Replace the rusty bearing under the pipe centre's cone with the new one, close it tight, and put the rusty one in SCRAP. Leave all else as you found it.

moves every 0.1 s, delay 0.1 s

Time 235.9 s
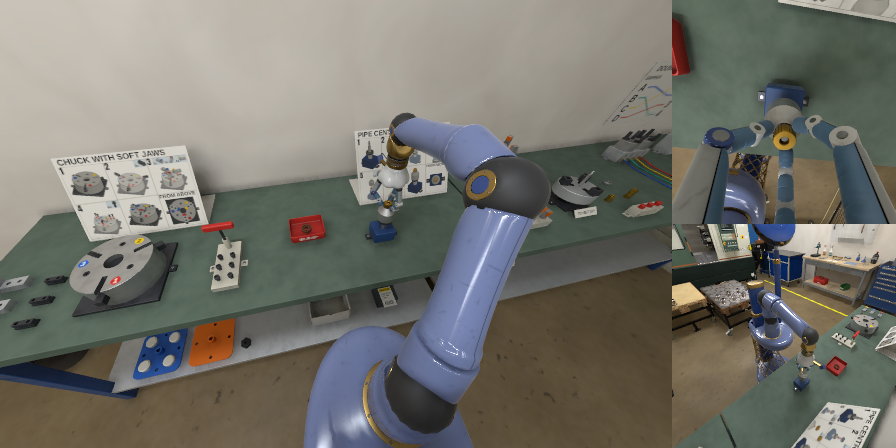C547 R544626388500600500598500482039t500473646i524512647m477516647e558550309 E495547

Rt500484500i513510500m486506500
hold
hold
hold
hold
hold
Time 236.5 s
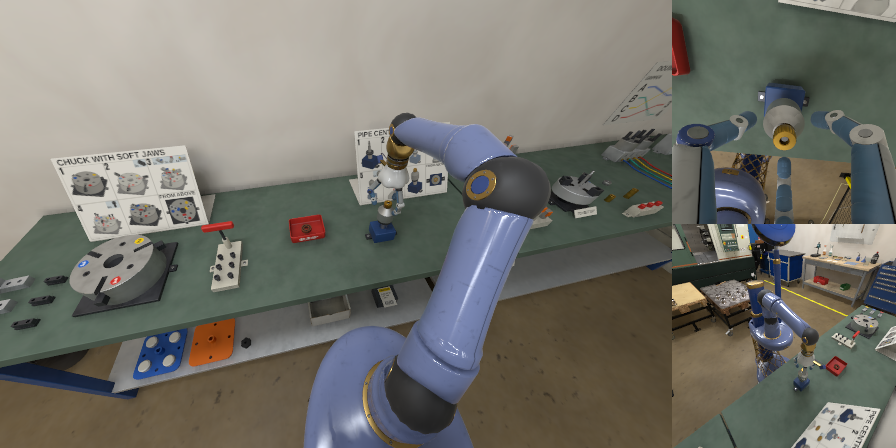C547 R544626388500600500598500482070t500457646i537521646m463522647e558550309 E495547

R500499500
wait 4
R500496500
R500490500
R500481499
R501471499e500497496
R506465495502500499500
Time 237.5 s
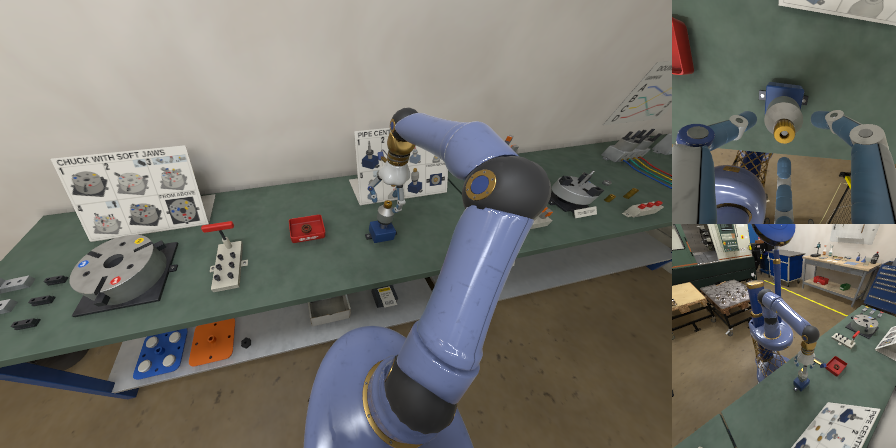C547 R544620388500600500598500482070t500457646i537521646m463522647e557548308 E495547

R514464488506500498500
R523467480510500496500
R531473474512500495500
R535476471514500494500
R536477470515500494500
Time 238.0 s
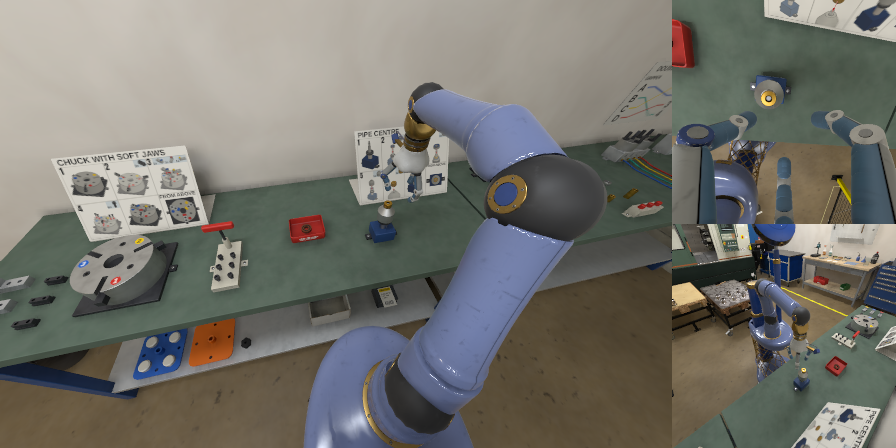C547 R555604380506598516598497482070t500457646i537521646m463522647e551536284 E495547

R535478470514500494500
R534479472513500494500
R528482478511500495500
R519488485508500497500
R511494492504500498500
